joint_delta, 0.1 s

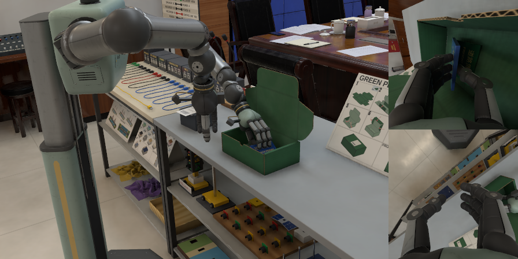R joints 115 57 -117 129 -67 10 71, 417 -216 212, 0 18 -98, 0 98 18, 28, tips 0 -24 145, 23 23 146, 0 22 147, -23 22 146. L joints 67 39 -103 93 -12 -6 76, 599 18 53, 39 -66 -64, -41 50 -77, 3, tips 0 12 144, 23 -8 146, 0 -8 147, -23 -8 147. Torso joints 785. Base. Camera 484 -1455 738, -8 92 -38, 100 6 -7

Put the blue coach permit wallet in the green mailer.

R500501500500500500500499t500500500i500500499m500500500r500499499 L500500500500499501501497t500493497i500504498m500506498r500505498 B500500500
